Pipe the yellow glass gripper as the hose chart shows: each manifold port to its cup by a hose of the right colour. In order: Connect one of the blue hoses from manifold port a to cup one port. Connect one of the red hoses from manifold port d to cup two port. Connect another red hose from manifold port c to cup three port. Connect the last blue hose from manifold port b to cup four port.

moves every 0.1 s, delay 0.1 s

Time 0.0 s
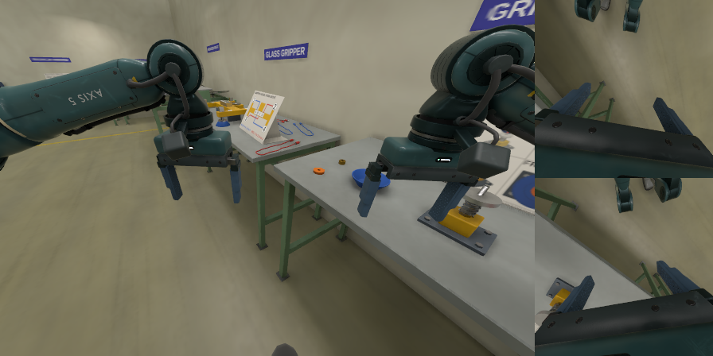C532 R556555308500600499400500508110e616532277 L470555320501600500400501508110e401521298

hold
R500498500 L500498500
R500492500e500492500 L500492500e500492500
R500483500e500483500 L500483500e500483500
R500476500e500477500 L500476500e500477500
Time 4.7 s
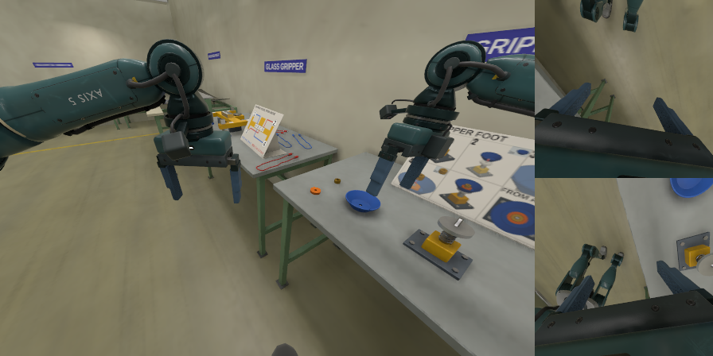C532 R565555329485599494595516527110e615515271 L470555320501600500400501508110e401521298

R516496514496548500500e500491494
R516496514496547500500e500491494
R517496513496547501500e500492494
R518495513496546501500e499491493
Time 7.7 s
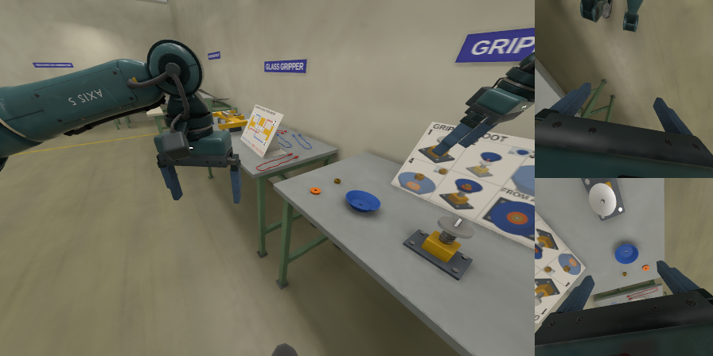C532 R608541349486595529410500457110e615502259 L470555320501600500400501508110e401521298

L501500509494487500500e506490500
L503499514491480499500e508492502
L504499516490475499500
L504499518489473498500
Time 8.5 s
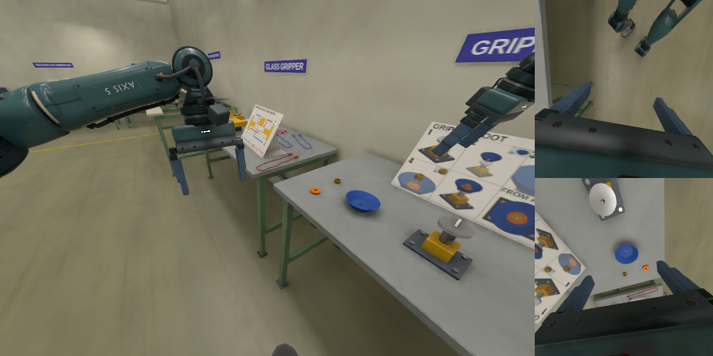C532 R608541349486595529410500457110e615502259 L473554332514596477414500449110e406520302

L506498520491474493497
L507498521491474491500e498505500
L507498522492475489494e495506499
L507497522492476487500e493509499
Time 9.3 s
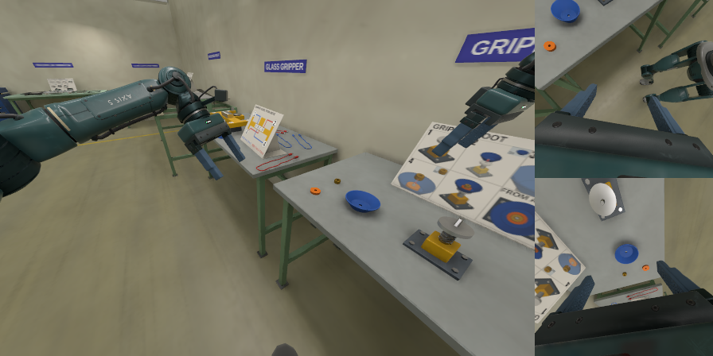C532 R608541349486595529410500457110e615502259 L479553350561576479467500406087e402529302

L508495527495481478488
L507495527497481477500
L507495527499482477489
L506495526500482479500
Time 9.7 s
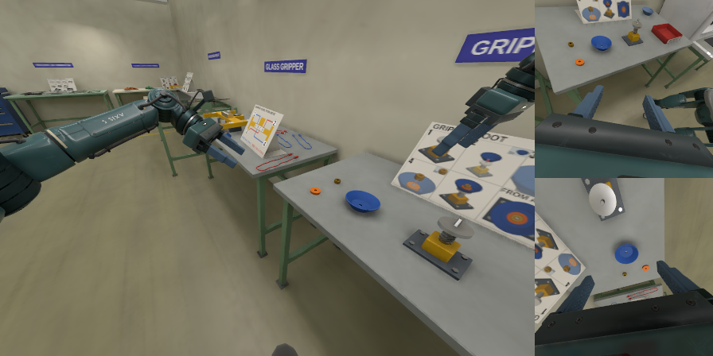C532 R608541349486595529410500457110e615502259 L482551361586551495494500400066e398538300

L505495524501484481494
L503496520502487484500
L502497515502490488500
L501498508501494493500
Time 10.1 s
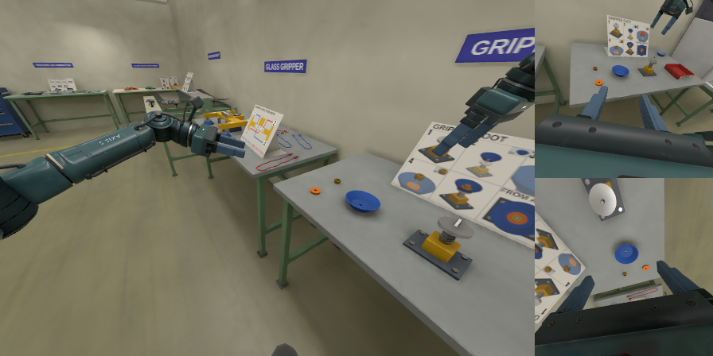C532 R608541349486595529410500457110e615502259 L484549371595528514515500401055e395546298

hold
hold
L500500500
hold
B502501500
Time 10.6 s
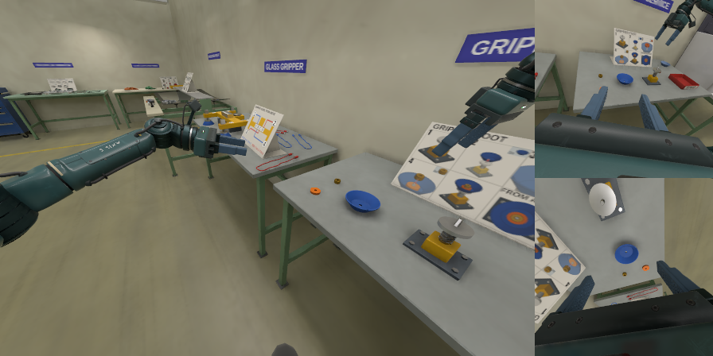C532 R608541349486595529410500457110e615502259 L484548372595524518519500402055e394546298

B505504500
B510507500
B514509500
B518511500
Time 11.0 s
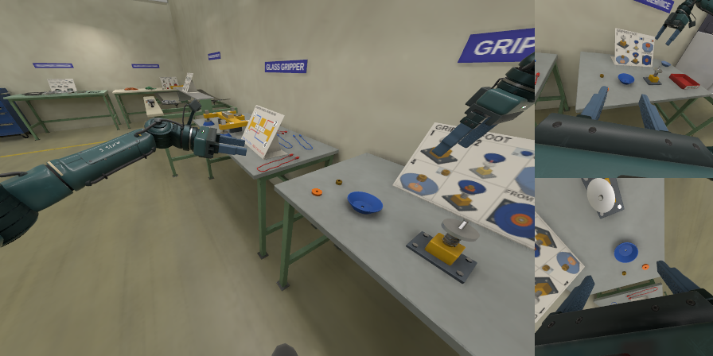C532 R608541349486595529410500457110e615502259 L484548372595524518518500402055e394546298

B522514501
B526517501
B529520501
B532522500
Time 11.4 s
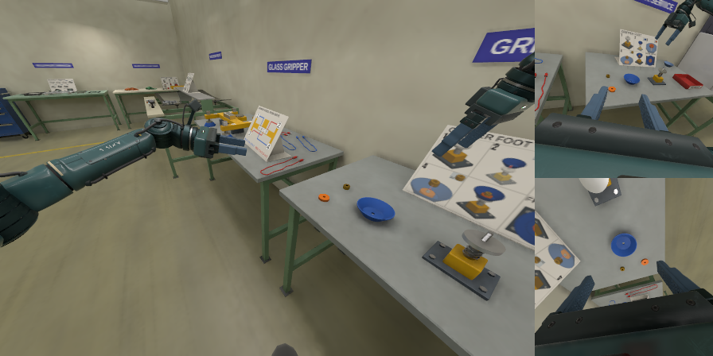C532 R608541349486595529410500457110e615502259 L484548372595524518518500402055e394546298

B536524500
B540526501
B543529501
B545531501
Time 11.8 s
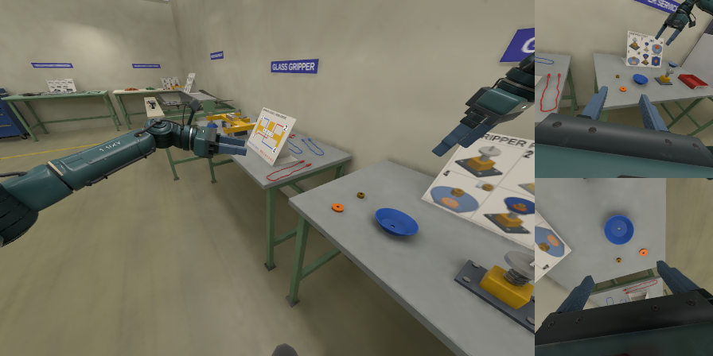C532 R608541349486595529410500457110e615502259 L484548372595524518518500402055e394546298

B548532501
B551533501
B553535501
B555537501
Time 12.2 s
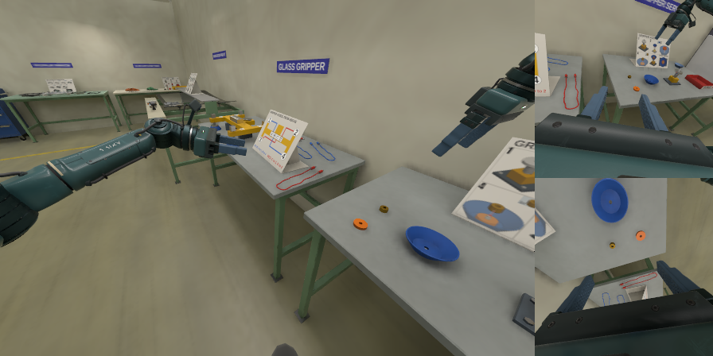C532 R608541349486595529410500457110e615502259 L484548372595524518518500402055e394546298

B557538501
B559539501
B561540501
B562541501
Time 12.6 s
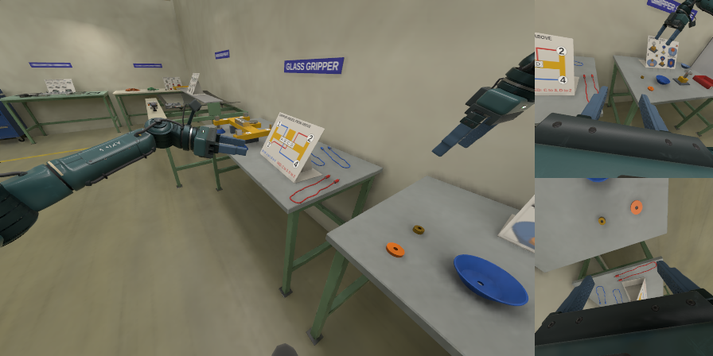C532 R608541349486595529410500457110e615502259 L484548372595524518518500402055e394546298

B562542501
B562542501
B563542501
B563542501
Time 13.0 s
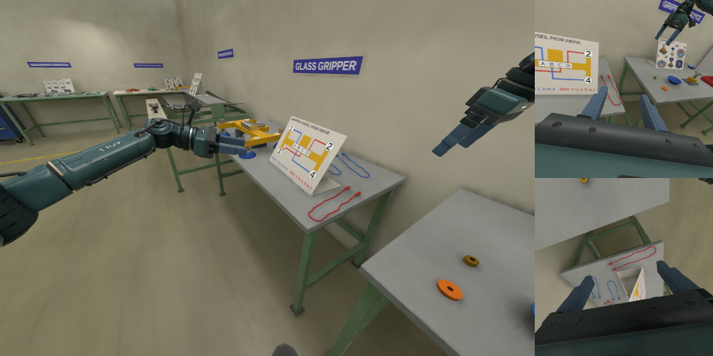C532 R608541349486595529410500457110e615502259 L484548372595524518518500402055e394546298

B563542501
B563542501
B562541501
B561540502
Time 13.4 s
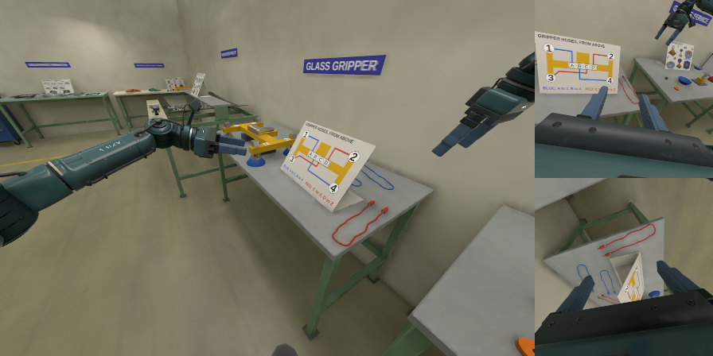C532 R608541349486595529410500457110e615502259 L484548372595524518518500402055e394546298

B559539502
B558539501
B556538500
B554536501
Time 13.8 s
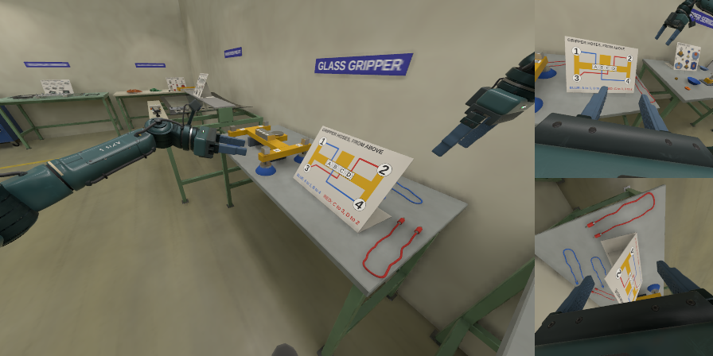C532 R608541349486595529410500457110e615502259 L484548372595524518518500402055e394546298

B552534501
B550533501
B547532501
B544530501
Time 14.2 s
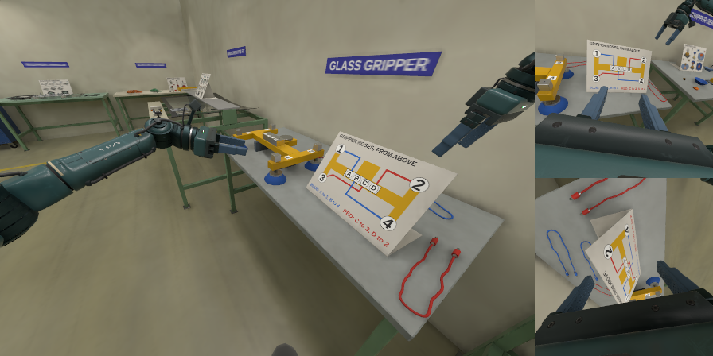C532 R608541349486595529410500457110e615502258 L484548372595524518518500402055e394546298

B541527501
B538525501
B535523501
B531521500
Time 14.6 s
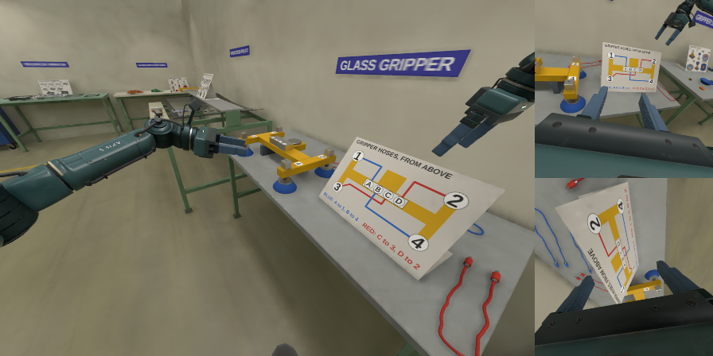C532 R608541349486595529410500457110e615502259 L484548372595524518518500402055e394546298

B527518500
B523515500
B520513501
B516511500
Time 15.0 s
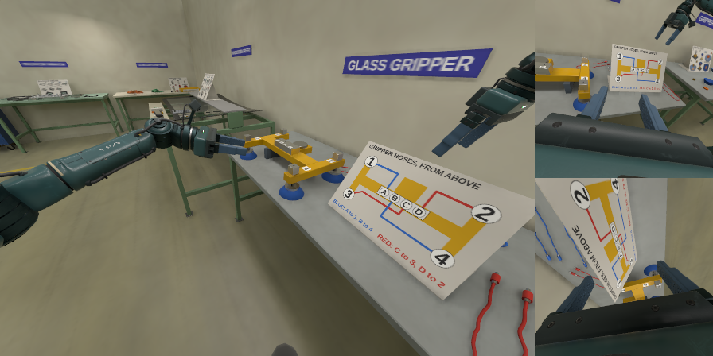C532 R608541349486595529410500457110e615502259 L484548372595524518518500402055e394546298

B512508500
B507505500
B504502500
hold
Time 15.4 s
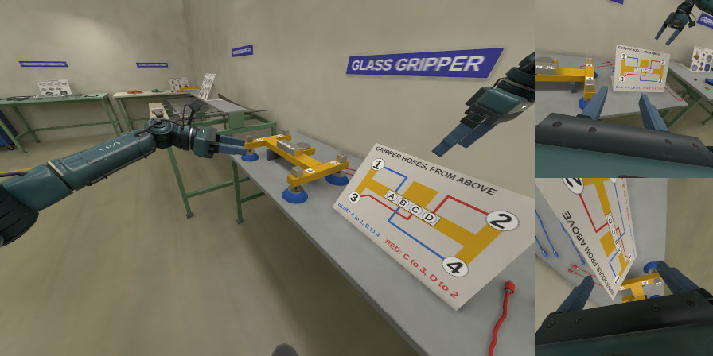C532 R608541349486595529410500457110e615502259 L484548372595524518518500402055e394546298

hold
hold
hold
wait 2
B504500499
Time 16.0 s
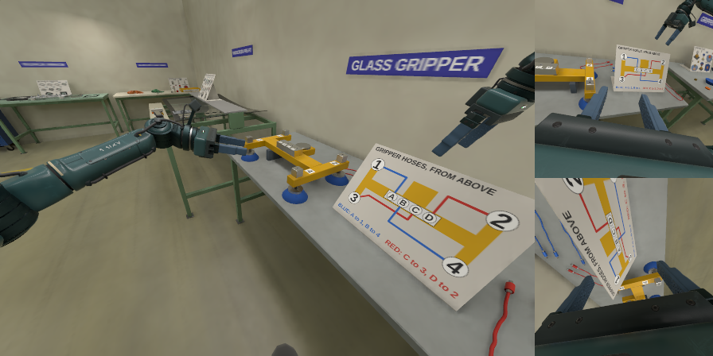C532 R608541349486595529410500457110e615502259 L484548372595524518518500402055e394546298

B514500496
B527500491
B539500487
B548500484
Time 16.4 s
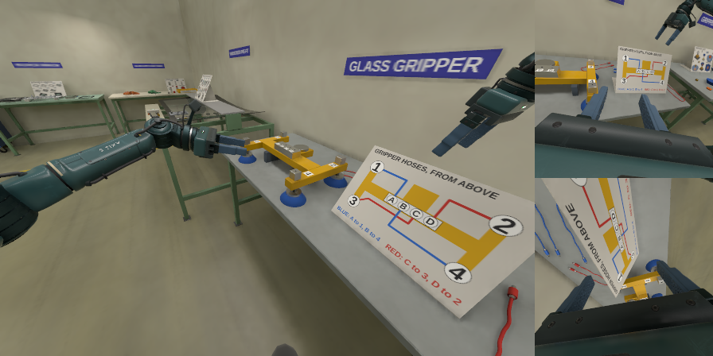C532 R608541349486595529410500457110e615502259 L484548372595524518519500402055e394546298

B556501482
B563501480
B567500479
B569500478
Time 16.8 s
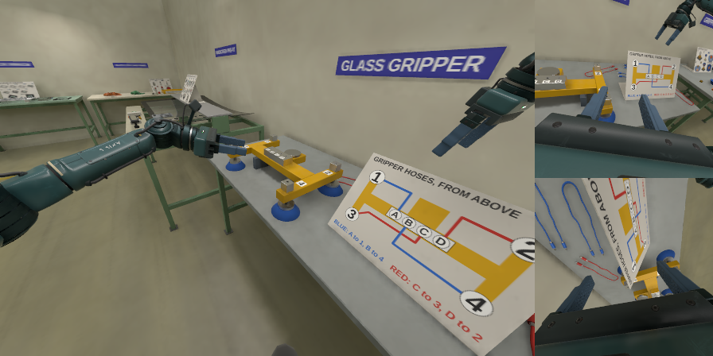C532 R608541349486595529410500457110e616502259 L484548372595524518518500402055e395546298

B568500478
B565500479
B560500481
B553500483
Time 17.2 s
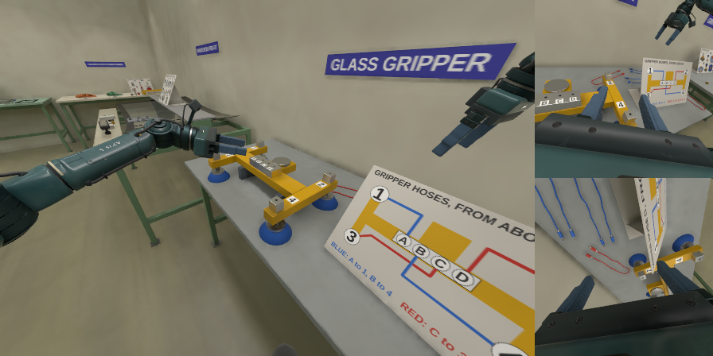C532 R608541349486595529410500457110e615502258 L484549372595524518518500402055e394546297

B544500486
B533500489
B521500493
B510500497
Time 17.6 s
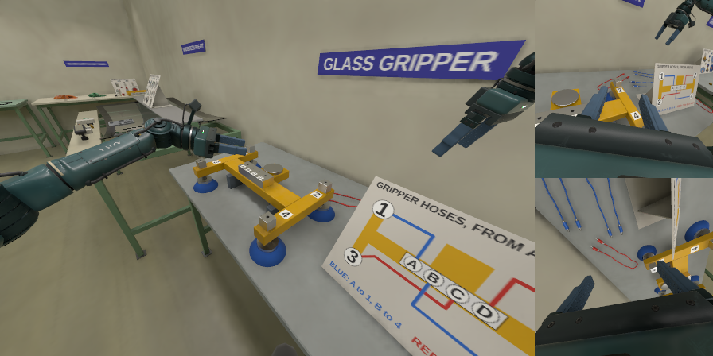C532 R608541349486595529410500457110e615502258 L484549372595524518518500402055e394546297

hold
hold
hold
hold
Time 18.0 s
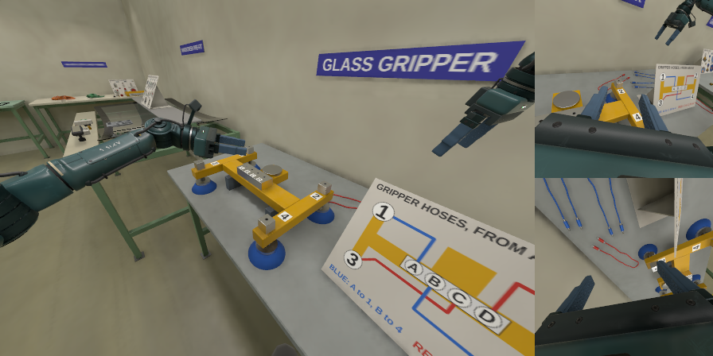C532 R608541349486595529410500457110e615502259 L484548372595524518518500402055e394546298

hold
R505514501500499500487e507511501
R511529503500499500466e514524502
R517545505500498500500e519536504
R519553506500498500462e517537505
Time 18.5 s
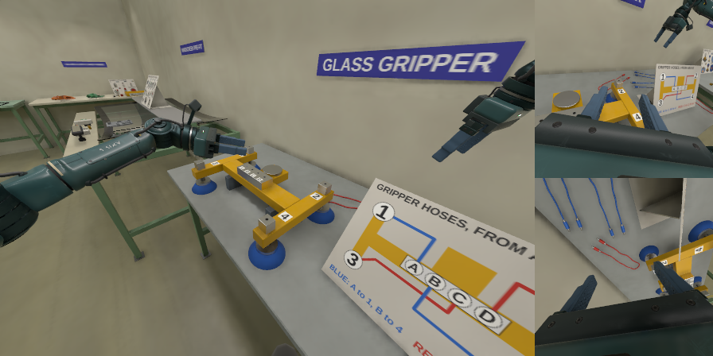C532 R611549350485595529410500456091e620510260 L484548372595524518518500402055e394546298

R519558507501498500500
R516558508501498500470
R511558510500498500500
R507558512500498500484e501525513
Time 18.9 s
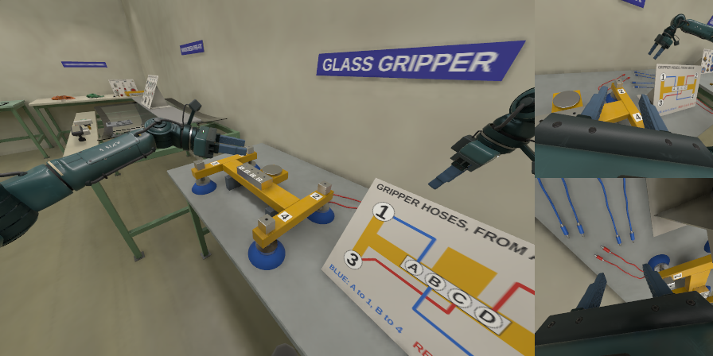C532 R618573352484595529412500452055e624522262 L484548372595524518518500402055e394546298

R501558514e499527515
R498558515e495524518
R494554516e492521519
R492550515e490519520
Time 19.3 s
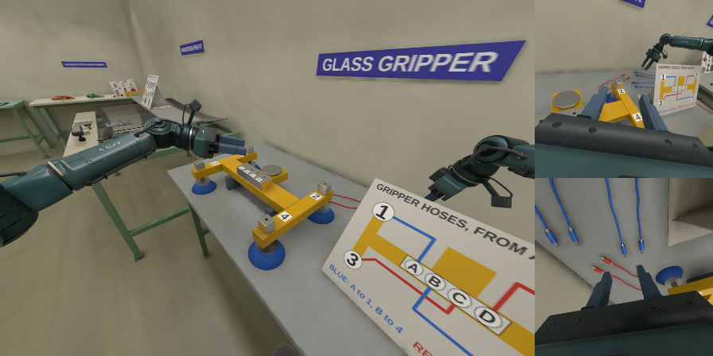C532 R618597358484595528413500451044e622532270 L484548372595524518518500402055e394546298

R492540512
R494530509
R497516505
hold
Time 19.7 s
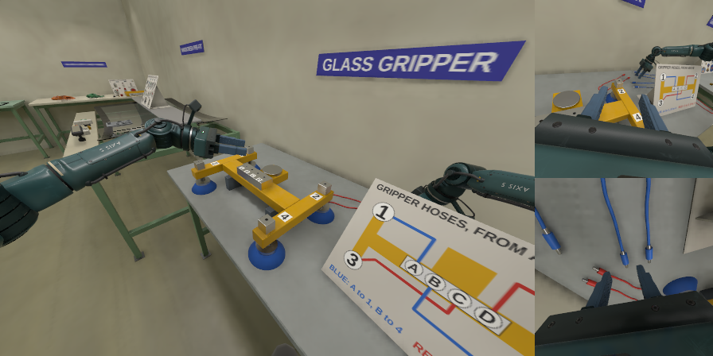C532 R616613363484595528413500451044e618538276 L484549372595524518518500402055e394546298

hold
hold
hold
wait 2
Re497493504
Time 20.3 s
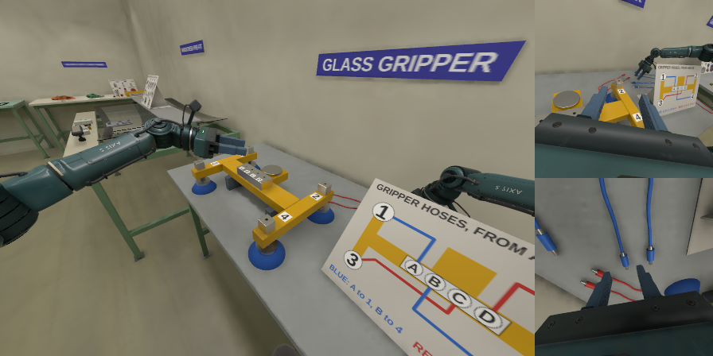C532 R616613363484595528413500451044e618538276 L484549372595524518518500402055e394546298

Re495488505
hold
Re497494504
hold
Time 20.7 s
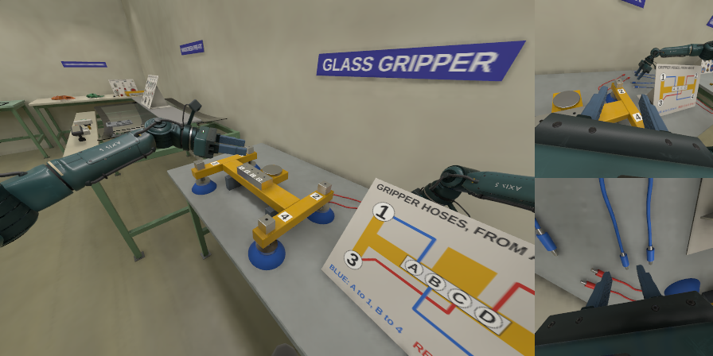C532 R616613363484595528413500451044e617534277 L484548372595524518518500402055e394546298

hold
hold
R499505500500506501497
R497510500500512501507e502504499
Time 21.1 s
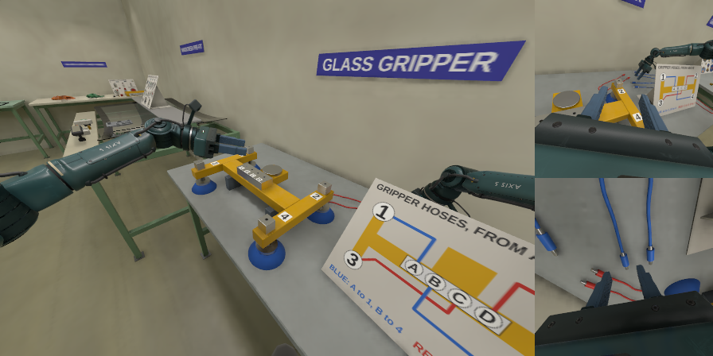C532 R616613363485595529413500451044e617534277 L484548372595524518518500402055e394546298

R497513500500515500500e503506497
R497512500500515500500e502505499
R497512500500515500500e500503501
R497512500500514500500e499502502
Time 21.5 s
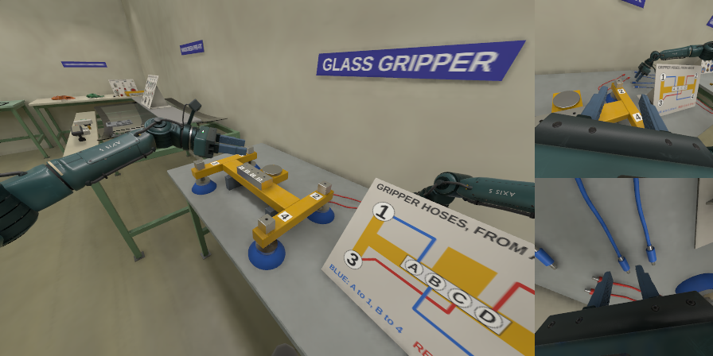C532 R614618363490594531404500471041e617536277 L484548372595524518518500402055e394546298

R498514500500509500500e497502504
R499515500e497505505
R500514500e498508504
R500511500
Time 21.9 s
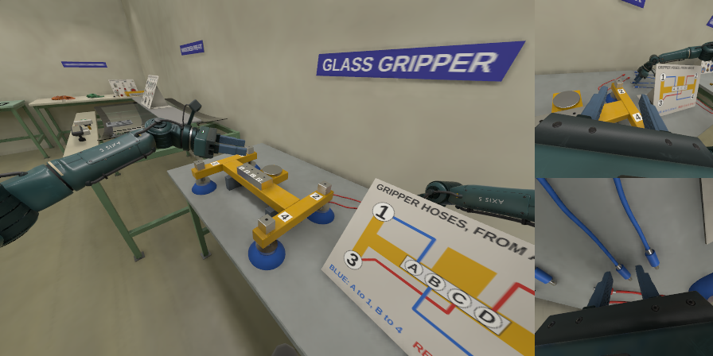C532 R614624363494594532402500481041e616538278 L484548372595524518518500402055e394547298

R500508500
R500506500500500500460
hold
R499505499499500500500
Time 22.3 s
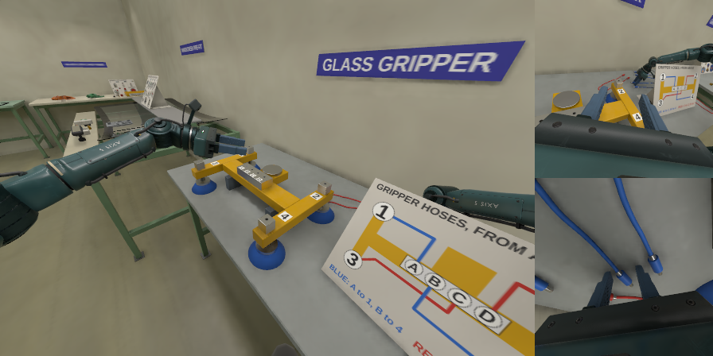C532 R614625363494594533402501481034e616539279 L484548372595524518518500402055e394546298

hold
hold
hold
R498502499
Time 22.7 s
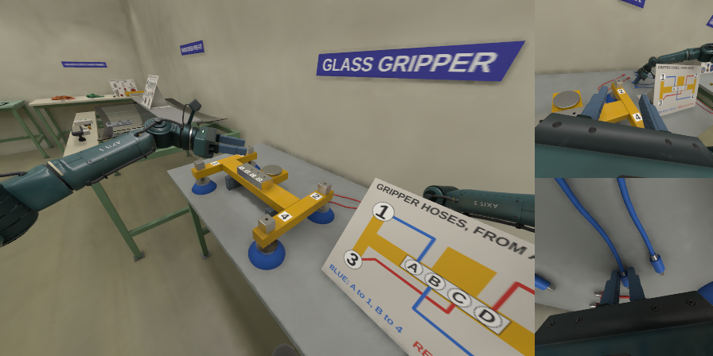C532 R614625363495594533402501481014e616538279 L484548372595524518518500402055e394546298

R497490499499499501500
R497474497498497500500
R495460494494491498500e504486492
R491457489490484497500
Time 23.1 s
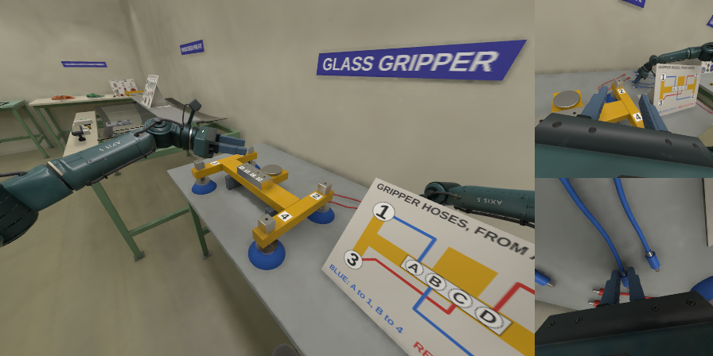C532 R613619362494595530402500478014e617534277 L484548372595524518518500402055e394546298

R488458486486480496500
R487459485485477494500
R487460484485476492500
R488461483486475490500e489485508
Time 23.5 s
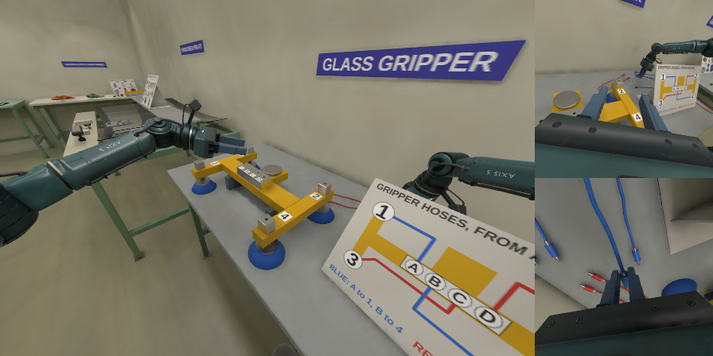C532 R608602357495599510413500451014e614527279 L484548372595524518518500402055e394546298

R489462483486475489500
R489462484487475488500
R491462484488474487500
R493463484489474486500
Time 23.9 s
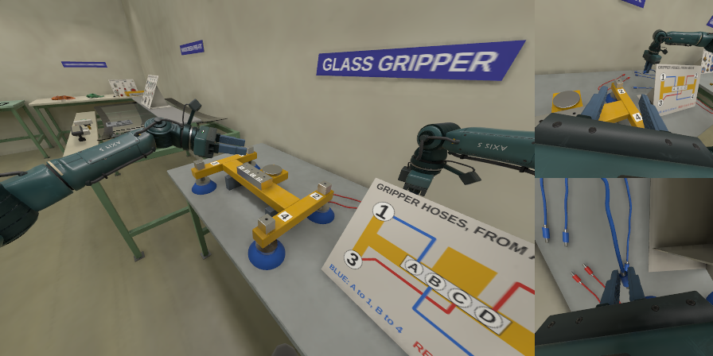C532 R604586350510599492435501424014e609520281 L484548372595524518518500402055e394546298

R497467483491474486500
R501469483493474486500
R504472482495474486500
R507473482496474486500
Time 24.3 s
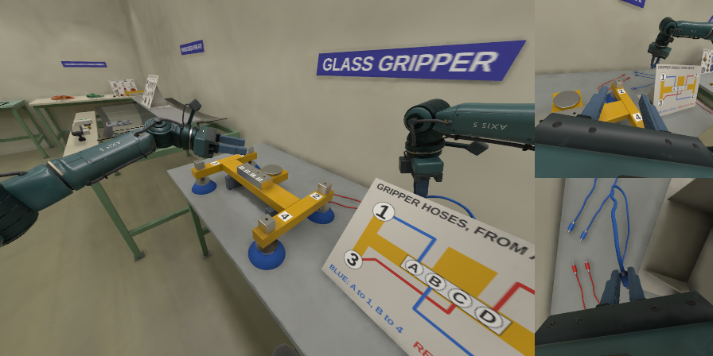C532 R603572343534594489468500405014e608511277 L484548372595524518518500402055e394546298

R509475482498474485500
R510476482499474486500
R509476482500474486500e514487470
R509475483501474486500e515490467
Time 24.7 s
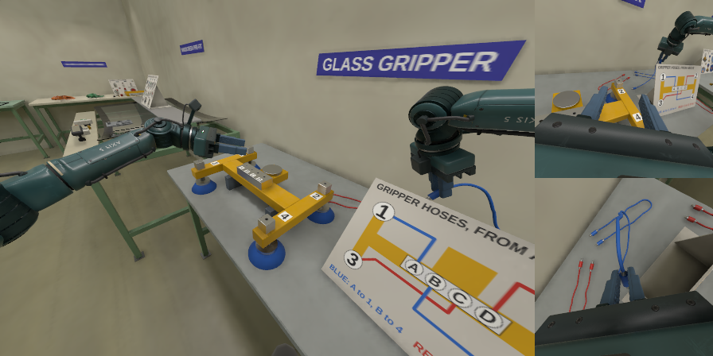C532 R606562336553584503506501400014e613506266 L484548372595524518518500402055e394546298

R508475484503474486500e520501466
R507475484504474487500e526513464
R507475484506474487500e528522463
R506475484507474487500e528530461
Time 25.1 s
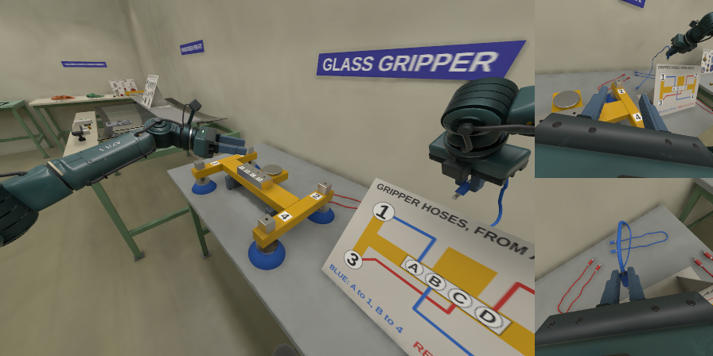C532 R609551329562572530543500410014e623510251 L484548372595524518518500402055e394546298

R505476485508475489500e525538463
R505478487507478490500e522540465
R504483489506482492500e515536472
R502487492505487495500e510529479
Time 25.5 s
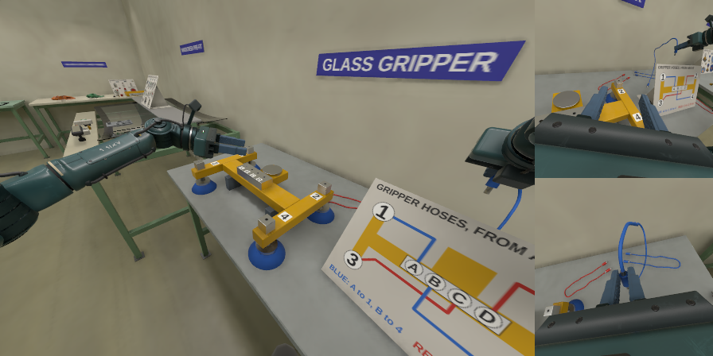C532 R611542323557558558571500430014e632525237 L484548372595524518518500402055e394546298

R501493496503493497500
R501498499
hold
hold
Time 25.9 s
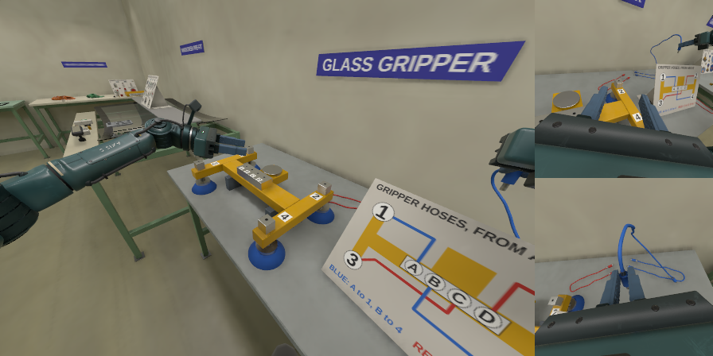C532 R612540321554554565577500437014e633530234 L484549372595524518518500402055e394546298

hold
hold
hold
hold
